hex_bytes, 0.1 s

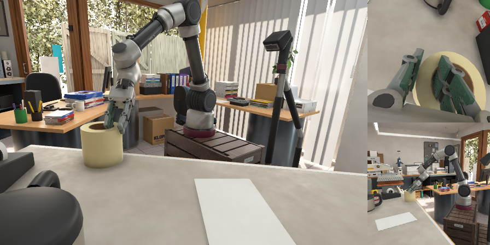R -212 200 661, -2 67 -74, -100 -1 2, 30. Camera 1229, 1 26 96, 100 -4 0

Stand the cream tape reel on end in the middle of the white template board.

8248007E6800800800D1E
